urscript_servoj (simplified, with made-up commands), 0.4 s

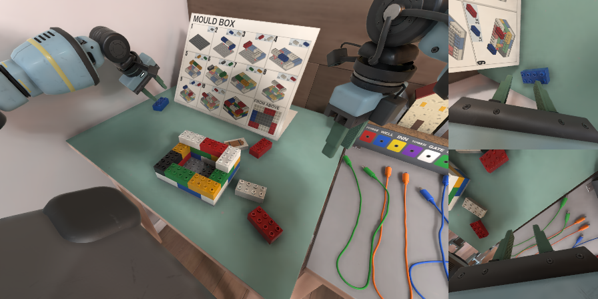R joints 141 0 -93 64 -72 96 -3, 551 41 129, -1 0 -100, 92 -39 -1, 41. L joints 116 84 -76 86 82 -65 88, 563 617 59, 53 9 -84, -84 12 -52, 45. Torso joints 316. Base. Head 38 43. Camera 208 50 371, 58 44 -69, 61 -79 0
right: servoj([2.4592, 0.0007, -1.6180, 1.1172, -1.2554, 1.6671, -0.0504])
right: rq_move(161)
left: servoj([2.0312, 1.4587, -1.3338, 1.4967, 1.4300, -1.1298, 1.5324])
left: rq_move(150)
set_torso([0.316])
set_base([0.000, 0.000, 0.0000])
set_head([0.6555, 0.7566])

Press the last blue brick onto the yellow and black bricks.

right: servoj([2.4580, 0.0007, -1.6160, 1.1164, -1.2568, 1.6685, -0.0504])
left: servoj([2.1125, 1.3232, -1.3597, 1.3061, 1.4586, -1.3767, 1.0785])
set_head([0.6536, 0.7573])
